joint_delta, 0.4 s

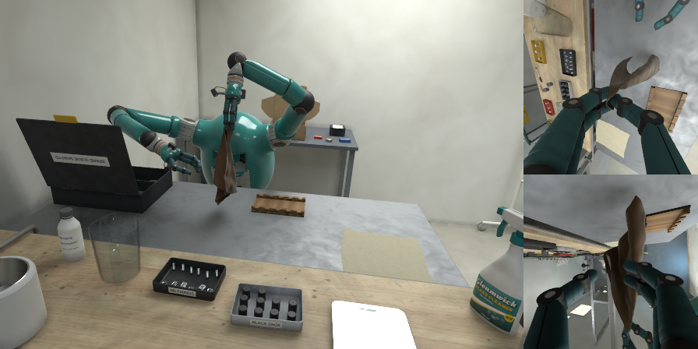R joints 124 86 -92 120 -31 15 41, 525 -47 174, 32 88 -35, -94 35 1, 36, tips 0 -27 145, 12 26 147, -12 26 146. L joints 153 58 -73 85 -80 104 -117, 532 100 354, 46 0 -89, -89 0 -46, 0, tips 0 7 147, 12 -3 148, -12 -4 148. Torso joints 370. Base. Camera 1670 389 621, -92 -14 -36, -16 99 3

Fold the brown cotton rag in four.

R477432520468504449490499t500500500i500500500m500500500 Lt500490496i500509496m500508496 B500500500
